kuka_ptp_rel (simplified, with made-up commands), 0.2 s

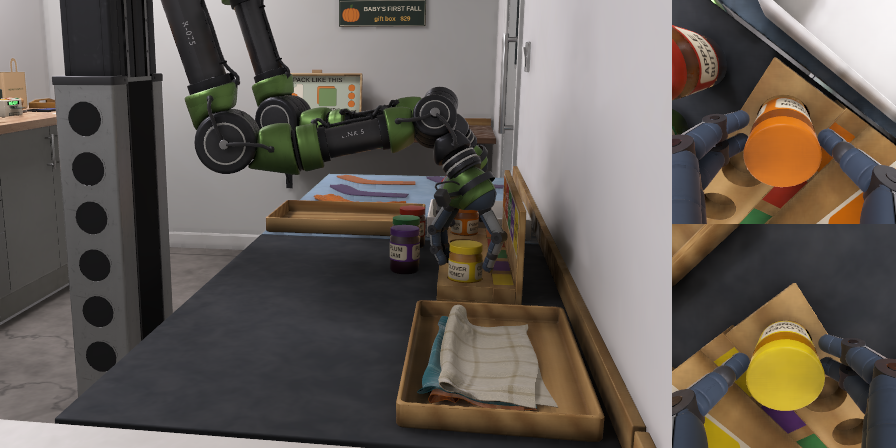R joints -8 9 93 -25 -70 -139, 577 -193 66, 0 0 -100, -86 51 0, 63, tips 0 -40 145, 12 39 146, -12 39 147. L joints -13 11 91 -27 -72 -135, 581 150 67, 0 0 -100, 87 49 0, 62, tips 0 40 145, 12 -39 146, -12 -39 147. Torso joints 682. Base. Camera 543 -1452 399, -14 97 -21, 99 15 0

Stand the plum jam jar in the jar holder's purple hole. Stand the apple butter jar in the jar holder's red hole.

R: PTP_REL {A1 0.03, A2 0.02, A3 0.50, A4 0.09, A5 -0.45, A6 -0.26}
R: GRIP(63.2)
L: PTP_REL {A1 0.08, A2 -0.02, A3 0.56, A4 0.12, A5 -0.44, A6 -0.34}
L: GRIP(62.7)
